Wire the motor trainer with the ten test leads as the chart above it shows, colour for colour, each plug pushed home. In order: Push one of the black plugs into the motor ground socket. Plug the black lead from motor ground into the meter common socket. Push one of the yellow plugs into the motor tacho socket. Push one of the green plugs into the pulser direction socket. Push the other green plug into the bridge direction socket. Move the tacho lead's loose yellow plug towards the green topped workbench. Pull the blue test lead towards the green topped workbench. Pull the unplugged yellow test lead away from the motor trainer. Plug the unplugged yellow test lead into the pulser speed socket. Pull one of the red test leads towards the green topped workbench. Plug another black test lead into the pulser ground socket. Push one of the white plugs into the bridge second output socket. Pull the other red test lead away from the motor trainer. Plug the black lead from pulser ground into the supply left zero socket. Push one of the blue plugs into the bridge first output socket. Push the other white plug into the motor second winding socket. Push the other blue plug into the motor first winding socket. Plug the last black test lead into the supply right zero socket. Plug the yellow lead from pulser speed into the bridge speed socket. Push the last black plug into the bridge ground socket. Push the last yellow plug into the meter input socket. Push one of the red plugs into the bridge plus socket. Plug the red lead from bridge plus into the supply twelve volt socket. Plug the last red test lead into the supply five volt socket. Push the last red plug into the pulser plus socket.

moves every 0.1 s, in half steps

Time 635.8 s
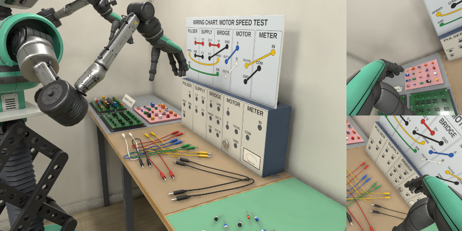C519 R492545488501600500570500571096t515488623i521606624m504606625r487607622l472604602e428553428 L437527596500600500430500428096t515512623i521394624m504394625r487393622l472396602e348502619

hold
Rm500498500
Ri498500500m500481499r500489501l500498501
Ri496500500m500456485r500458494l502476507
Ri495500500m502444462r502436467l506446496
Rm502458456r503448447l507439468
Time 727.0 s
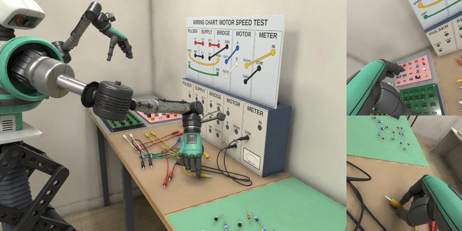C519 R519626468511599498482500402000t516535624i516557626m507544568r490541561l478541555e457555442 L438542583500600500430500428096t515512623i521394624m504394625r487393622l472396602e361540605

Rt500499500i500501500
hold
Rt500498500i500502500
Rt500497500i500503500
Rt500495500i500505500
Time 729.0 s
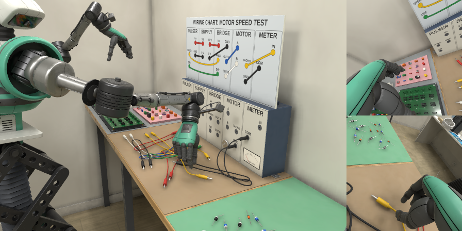C519 R514618470511599495460500408007t515531624i515562625m507543574r490540566l479539560e458553442 L438542583500600500430500428096t515512623i521394624m504394625r487393622l472396602e361540605

hold
R517508491502506501500
R533518484502512501500
R533530484500514500500
R522536490500510500500
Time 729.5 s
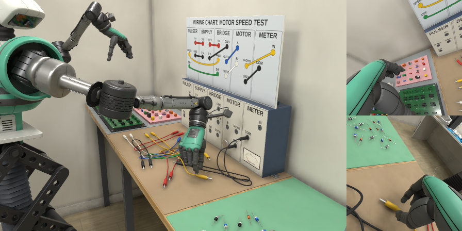C519 R519621468510599495454500411007t515531624i515562625m507543574r490540566l479539560e459556447 L438542583500600500430500428096t515512623i521394624m504394625r487393622l472396602e361540605

R509534496
R503526499
R498514499
hold
hold
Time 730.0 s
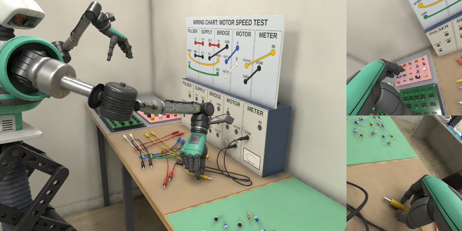C519 R520626467510599495453501412008t515530625i515562625m507543574r490540566l479539560e459558449 L437542583500600500430500428096t515512623i521394624m504394625r487393622l472396602e361540605

hold
R500502500t499505500i500496501
Rt500505500
Rt500506500i501495500
Rt500505500i501492500
Rt500505500
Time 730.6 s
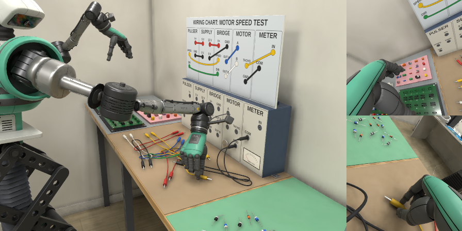C519 R520626467510599495453500412001t515535625i516559627m507544574r490540566l479539560e459558449 L437542583500600500430500428096t515512623i521394624m504394625r487393622l472396602e361540605

Rt500502499i501495498
Rt500507497i501492496m499500499r500501499l500501499
Rt501509497i502490496m500500497r500500497l501500497
hold
Ri502489497m500500497r500500497l501500497
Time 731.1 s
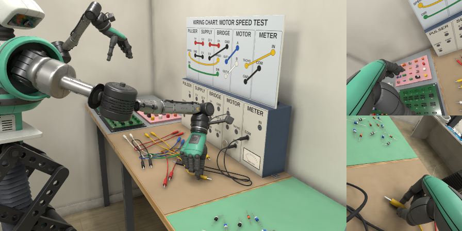C519 R520626467510599495453500412000t515537624i516559626m507544571r490540563l479539557e459558449 L437542583500600500430500428096t515512623i521394624m504394625r487393622l472396602e361540605

Rm500500497r500500497l501500497
Rm500500497
Rm500500497r500500497l500500498
hold
Rm500500497r499501498l500501498
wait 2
